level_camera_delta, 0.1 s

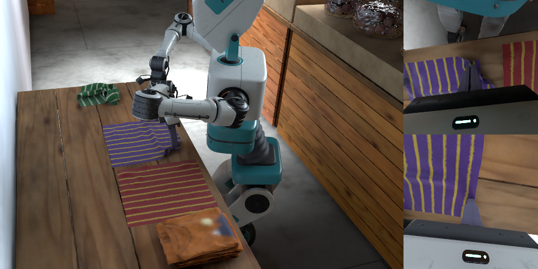R -135 1051 1793, 0 100 0, -31 0 95, 0. L -52 1046 1581, 16 99 6, 31 1 -95, 2. Base. Camera 1864, 3 53 85, 100 -6 0

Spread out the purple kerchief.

R501502501500500500501 L507502501499500499501
